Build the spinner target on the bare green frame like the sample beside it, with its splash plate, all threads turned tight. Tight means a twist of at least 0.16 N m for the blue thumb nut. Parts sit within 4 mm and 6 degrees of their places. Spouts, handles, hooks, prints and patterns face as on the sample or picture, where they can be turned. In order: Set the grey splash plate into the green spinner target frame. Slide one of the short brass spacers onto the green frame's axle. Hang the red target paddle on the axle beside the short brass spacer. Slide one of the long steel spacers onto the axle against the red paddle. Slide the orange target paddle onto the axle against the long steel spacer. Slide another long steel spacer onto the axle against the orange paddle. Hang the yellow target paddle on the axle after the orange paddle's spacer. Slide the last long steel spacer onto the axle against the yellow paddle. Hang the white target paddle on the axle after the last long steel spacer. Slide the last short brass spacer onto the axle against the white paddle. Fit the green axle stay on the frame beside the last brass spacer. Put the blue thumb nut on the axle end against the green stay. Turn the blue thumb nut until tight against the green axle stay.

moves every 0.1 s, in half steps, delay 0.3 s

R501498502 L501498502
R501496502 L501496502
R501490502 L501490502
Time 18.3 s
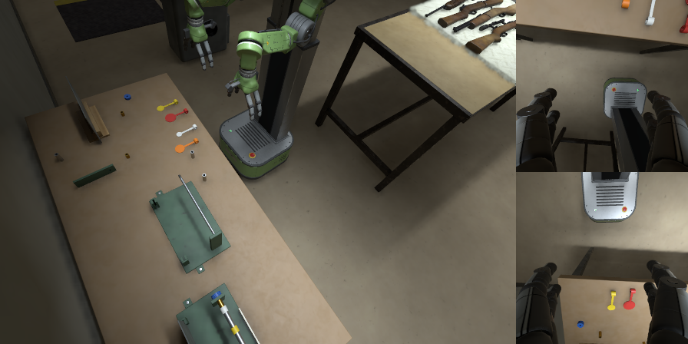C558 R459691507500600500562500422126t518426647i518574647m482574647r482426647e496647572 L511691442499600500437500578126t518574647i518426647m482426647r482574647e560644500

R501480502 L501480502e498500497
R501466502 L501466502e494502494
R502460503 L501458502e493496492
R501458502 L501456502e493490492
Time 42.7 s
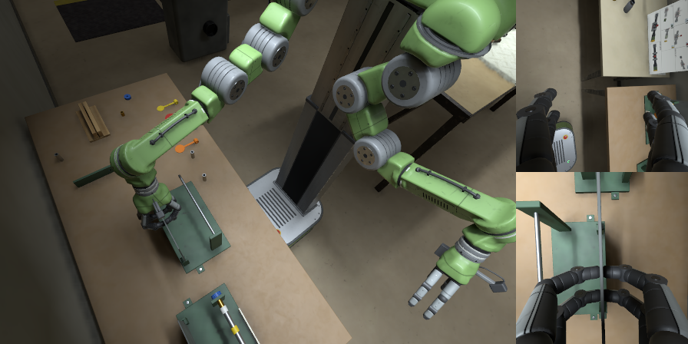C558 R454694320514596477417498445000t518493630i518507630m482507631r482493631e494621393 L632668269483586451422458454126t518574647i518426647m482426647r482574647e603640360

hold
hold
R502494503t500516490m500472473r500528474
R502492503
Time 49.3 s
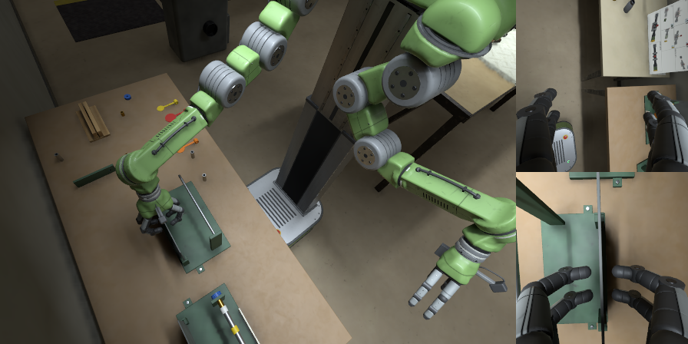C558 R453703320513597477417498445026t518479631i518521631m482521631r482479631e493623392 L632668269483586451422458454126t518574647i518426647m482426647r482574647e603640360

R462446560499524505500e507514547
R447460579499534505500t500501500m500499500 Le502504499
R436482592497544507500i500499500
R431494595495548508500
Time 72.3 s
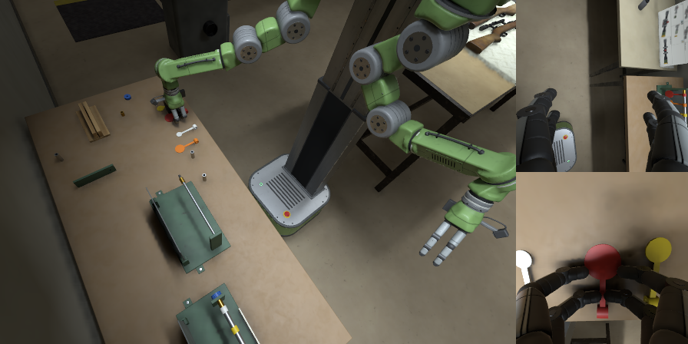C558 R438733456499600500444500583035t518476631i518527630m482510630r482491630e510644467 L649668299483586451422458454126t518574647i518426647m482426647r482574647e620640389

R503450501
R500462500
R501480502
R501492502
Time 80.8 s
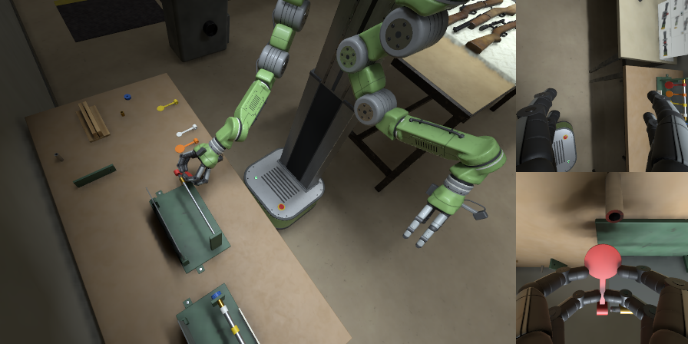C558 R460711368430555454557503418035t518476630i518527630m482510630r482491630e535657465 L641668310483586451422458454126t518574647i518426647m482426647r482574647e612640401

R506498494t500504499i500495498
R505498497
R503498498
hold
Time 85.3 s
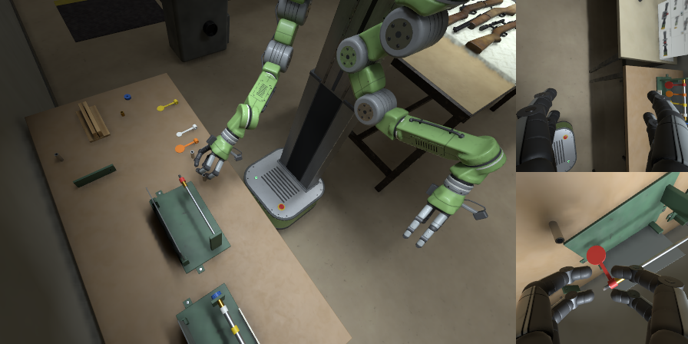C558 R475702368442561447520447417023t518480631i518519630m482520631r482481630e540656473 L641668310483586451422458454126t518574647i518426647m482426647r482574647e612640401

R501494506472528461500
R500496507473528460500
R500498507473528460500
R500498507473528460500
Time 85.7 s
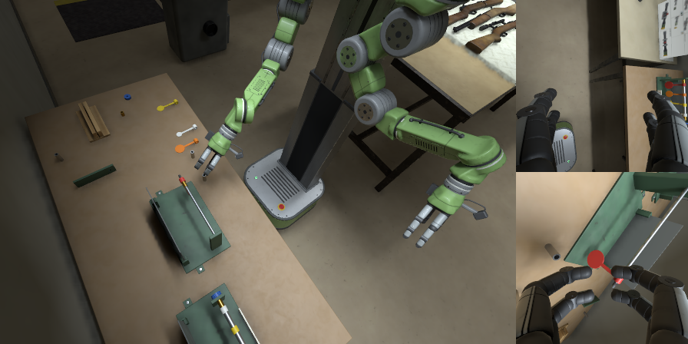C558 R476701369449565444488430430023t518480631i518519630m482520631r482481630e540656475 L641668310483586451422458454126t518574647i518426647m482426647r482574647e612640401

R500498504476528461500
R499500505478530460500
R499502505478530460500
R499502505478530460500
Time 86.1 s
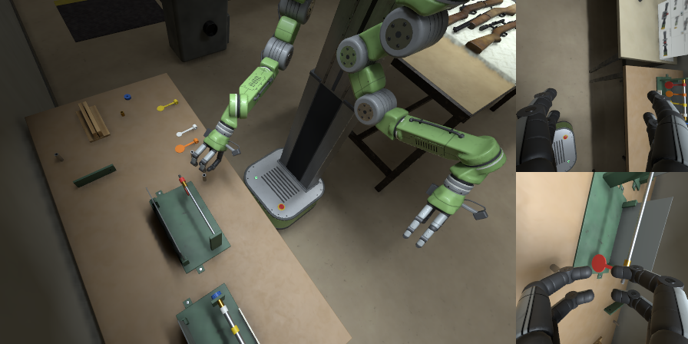C558 R476701370456568441455427449023t518480631i518519630m482520631r482481630e540655475 L641668310483586451422458454126t518574647i518426647m482426647r482574647e612640401

R499504505480530459500
R499508505481530458500
R499510505481530458500
R498512504481532458500
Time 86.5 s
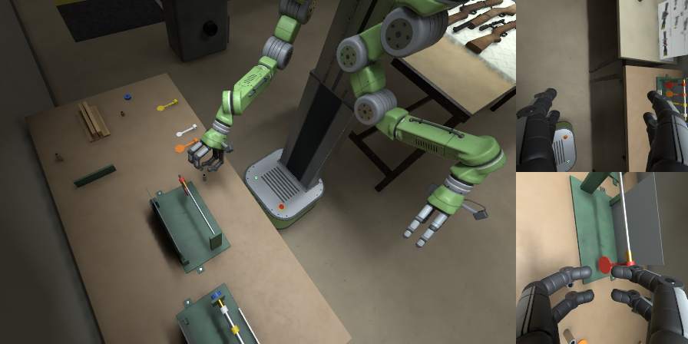C558 R476702371463571439426438472023t518480631i518519630m482520631r482481630e539655475 L641668310483586451422458454126t518574647i518426647m482426647r482574647e612640401

R498514504484532458500
R498518504486532457500
R499524505487530459500
R499530505488528461500
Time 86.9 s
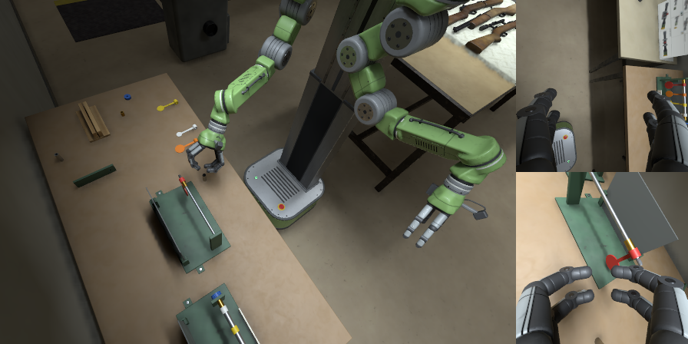C558 R475705371471573437408462498023t518480631i518519630m482520631r482481630e537654474 L641668310483586451422458454126t518574647i518426647m482426647r482574647e612640401

R498532504489526467500
R499530503493522474500
R501526502495514480500
R499516503496508489500
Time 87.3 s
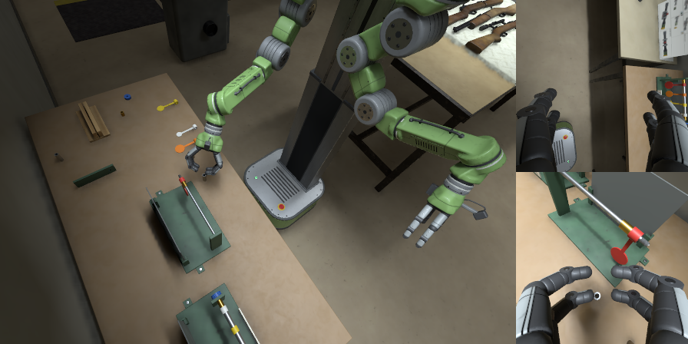C558 R475710371479574436403489520023t518480631i518519630m482520631r482481630e535654472 L641668310483586451422458454126t518574647i518426647m482426647r482574647e612640401

R500510504499504494500
R502504503
R501500502
hold
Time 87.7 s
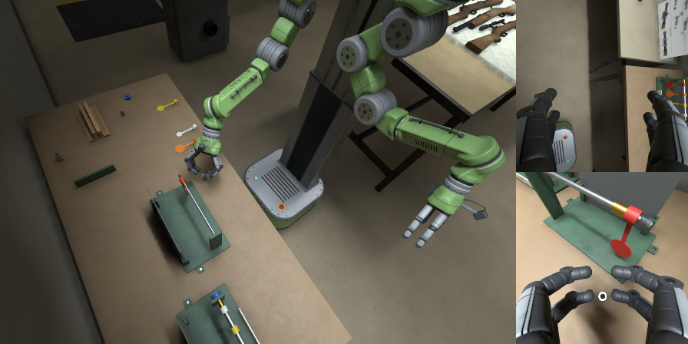C558 R475715372481574436404500527023t518480631i518519630m482520631r482481630e534654471 L641668310483586451422458454126t518574647i518426647m482426647r482574647e612640401

R499500503
hold
hold
hold
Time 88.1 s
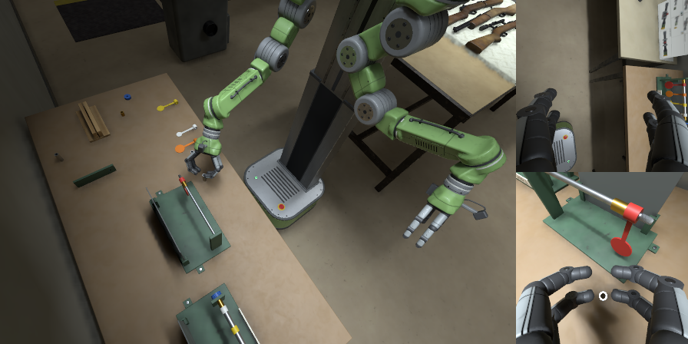C558 R475715371482575436404500528023t518480631i518519630m482520631r482481630e534654471 L641668310483586451422458454126t518574647i518426647m482426647r482574647e612640401

hold
R501504502
R501512502497500499500
R499524503
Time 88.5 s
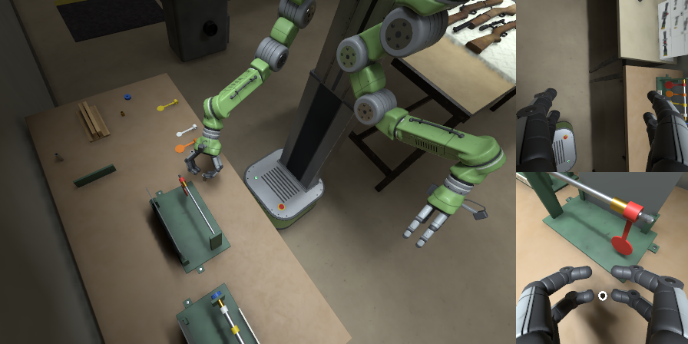C558 R475715372482575436404500528023t518480631i518519630m482520631r482481630e534654471 L641668310483586451422458454126t518574647i518426647m482426647r482574647e612640401

R499534503
R500542504499500498500
R501542502
R501534502
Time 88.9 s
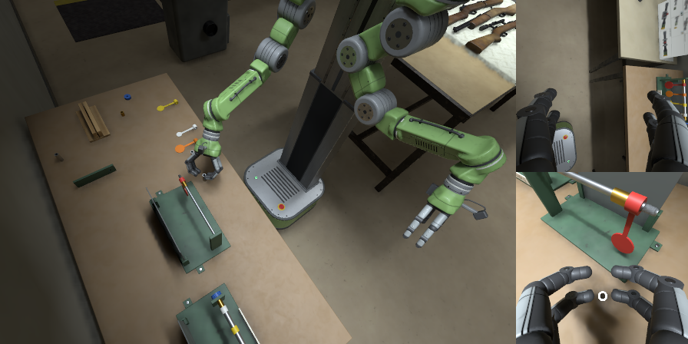C558 R475720372482574435404500527023t518480631i518519630m482520631r482481630e533655471 L641668310483586451422458454126t518574647i518426647m482426647r482574647e612640401

R501522502
R502512503
R500506504
hold
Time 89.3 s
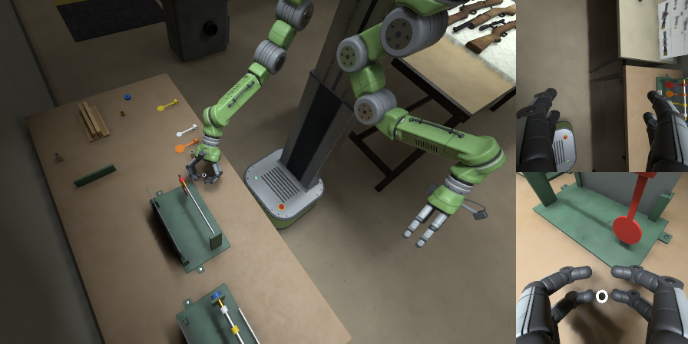C558 R475727371482574435404501528023t518480631i518519630m482520631r482481630e532656469 L641668310483586451422458454126t518574647i518426647m482426647r482574647e612640401

hold
R500498500
Rt500505500i500496500m500495500r500505500
R501498502
Rt500505500i500495500m500495500r500505500
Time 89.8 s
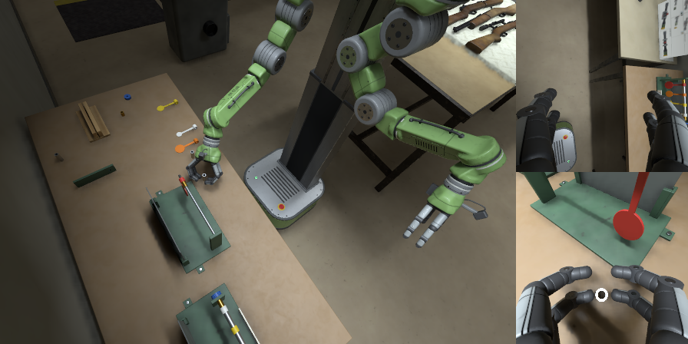C558 R475728372482574435404501527023t518480631i518519630m482520631r482481630e532656469 L641668310483586451422458454126t518574647i518426647m482426647r482574647e612640401

Rt500503500i500495500m500495500r500505500
Rt500503500i500495500m500495500r500505500
Rt500503500i500495500m500499500r500501500
Rt500503500i500495500m500500499r500499499
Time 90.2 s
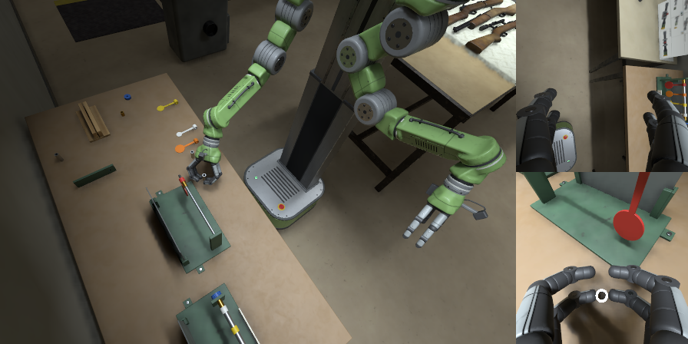C558 R475728372482574435404501527014t518485631i518515630m482515631r482486631e532656469 L641668310483586451422458454126t518574647i518426647m482426647r482574647e612640401

Rt500504500i500495500
Rt500504500i500495500
Rt500504500i500496500
Rt500504500i500497500
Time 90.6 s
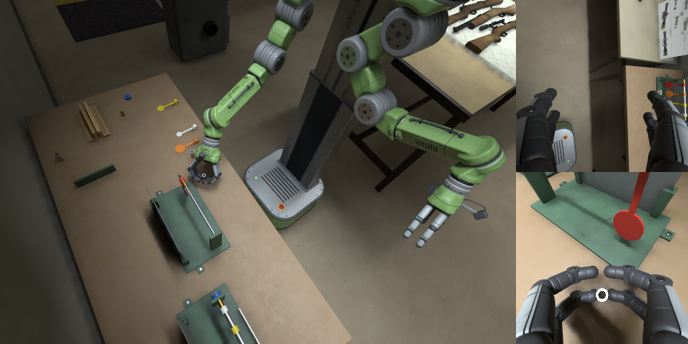C558 R475728372482574435404501527005t518489631i518510630m482514631r482487631e532656469 L641668310483586451422458454126t518574647i518426647m482426647r482574647e612640401

Rt500499500i500499500
Rt500500499i500497498m500497499r500503499
Rt500501498
Rt500504496i500493495m500493496r500507496
R501494502t500504497
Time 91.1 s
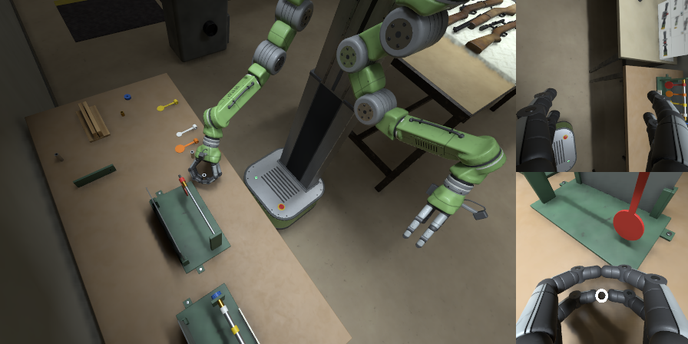C558 R475728372482574435404501527000t518492631i518506631m482514631r482486630e532656469 L641668310483586451422458454126t518574647i518426647m482426647r482574647e612640401

R501484502t500501499i500498499m500498499r500502499
R501470502
R499458503
R500452504
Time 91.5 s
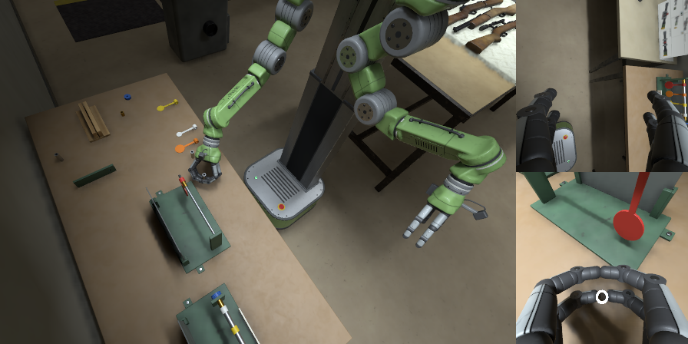C558 R475728372482574435404501527000t518493630i518505629m482513630r482487629e532656469 L641668310483586451422458454126t518574647i518426647m482426647r482574647e612640401

R499454503
R501466502
R501478502
Rt500501499i500499499
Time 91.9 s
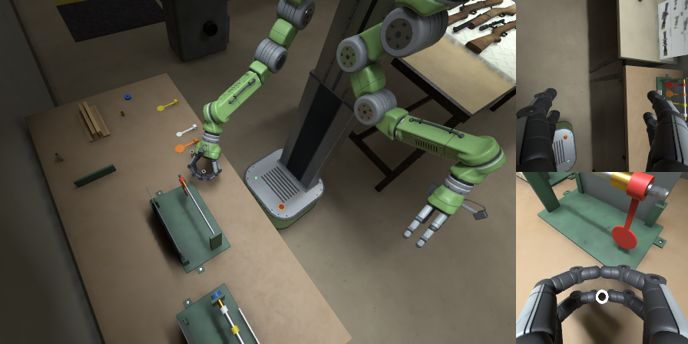C558 R475719372482574435404501528000t518492630i518505630m482513630r482487630e533655471 L641668310483586451422458454126t518574647i518426647m482426647r482574647e612640401

hold
hold
R499494503496504498500t500501500i500498499
R498488504493508492500
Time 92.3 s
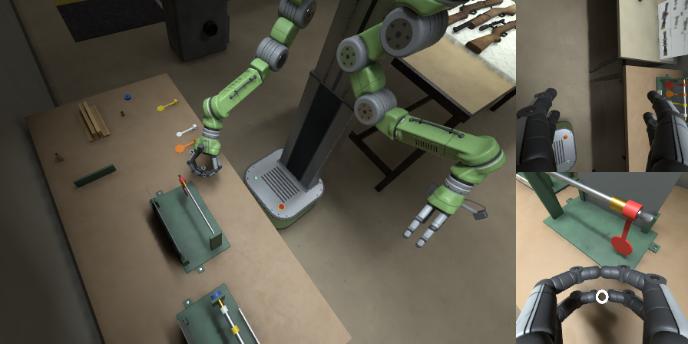C558 R475715372482574435404501527000t518492630i518505630m482513630r482487630e534654471 L641668310483586451422458454126t518574647i518426647m482426647r482574647e612640401

R490480503486514485500
R484474505482520478500e501504509
R478470506476526472500e499504510
R473468505474528469500e498502508
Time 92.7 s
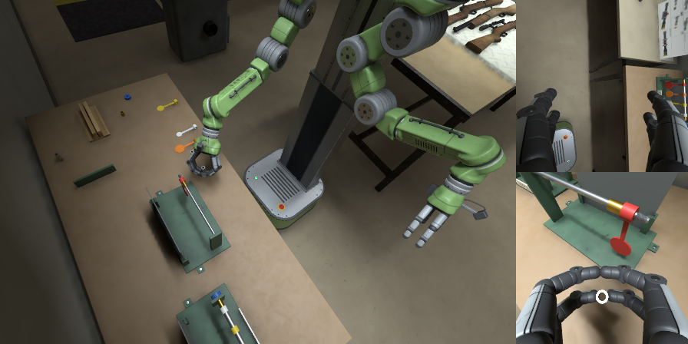C558 R475714372482572433405505531000t518492630i518505630m482513630r482487630e534654472 L641668310483586451422458454126t518574647i518426647m482426647r482574647e612640401

R468470505472528465500e493500504
R467474504471528464500e489500502
R467478504473526463500e488500500
R467478504473526463500e487500498
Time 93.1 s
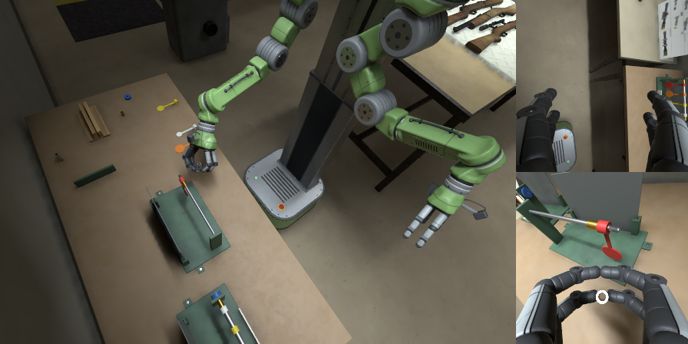C558 R471709372483565426414526543000t518492630i518505630m482513630r482487630e533655473 L641668310483586451422458454126t518574647i518426647m482426647r482574647e612640401

R469482502472524461500e485502498
R469482502472522461500
R468484501473520460500
R469484500472518458500
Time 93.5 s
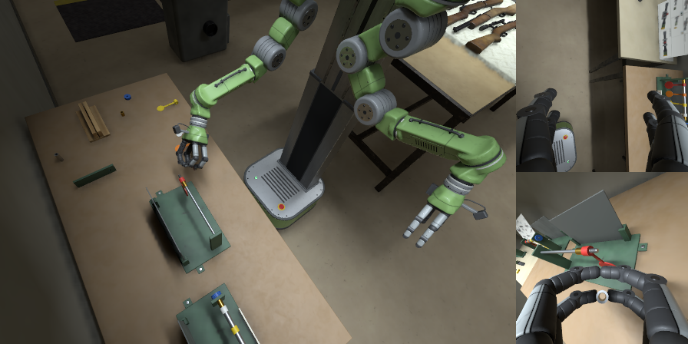C558 R464704372484554418434556550000t518492630i518505630m482513630r482487630e531655473 L641668310483586451422458454126t518574647i518426647m482426647r482574647e612641401

R471490499474518457500
R473492498474516457500
R474494495473514455500
R477498493473512455500
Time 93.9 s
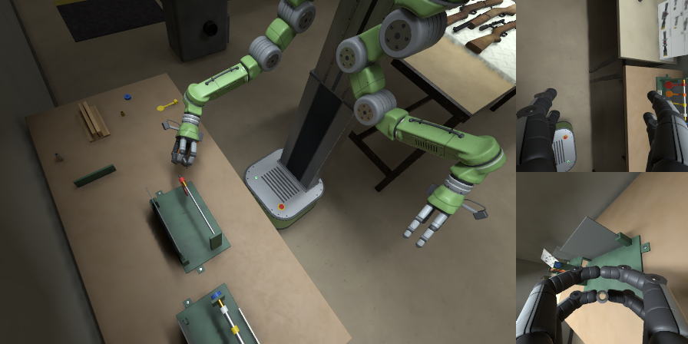C558 R457700371485542410461581544000t518492630i518505630m482513630r482487630e526655472 L641668310483586451422458454126t518574647i518426647m482426647r482574647e612641401

R480504491474512457500
R487508487478510460500
R493512485482506466500
R499512487486504476500
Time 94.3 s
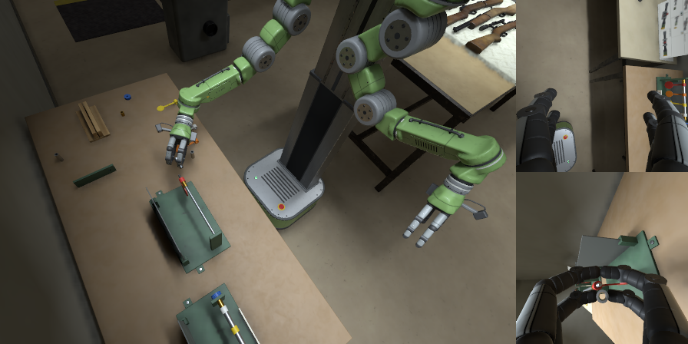C558 R451699370487527405497596527000t518492630i518505630m482513630r482487630e519654468 L641668310483586451422458454126t518574647i518426647m482426647r482574647e612641401

R502510492491502485500
R504504495
R503500498499500498500
R503500501
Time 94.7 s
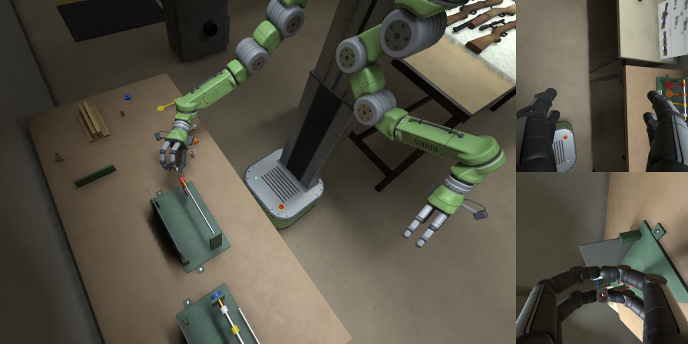C558 R450701367488518402518597516000t518492630i518505630m482513630r482487630e514654465 L641668310483586451422458454126t518574647i518426647m482426647r482574647e612641401

hold
hold
R501500502499500498500
hold
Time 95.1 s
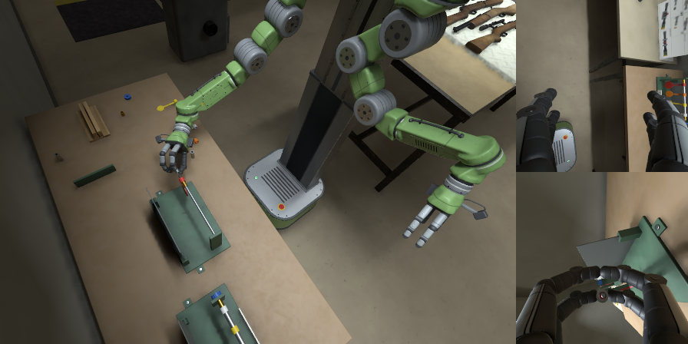C558 R450702366488517402521597514000t518492630i518505630m482513630r482487630e513654464 L641668310483586451422458454126t518574647i518426647m482426647r482574647e612641401

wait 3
R499498503501500502500
R500498500
R502498499501502502500
R504498495
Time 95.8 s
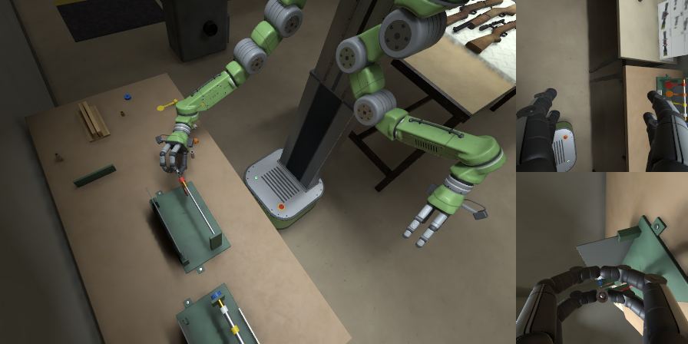C558 R450702366488516402522597514000t518492630i518505630m482513630r482487630e513654464 L641668310483586451422458454126t518574647i518426647m482426647r482574647e612641401

R508498493
R506498491
R508500493
R504498495
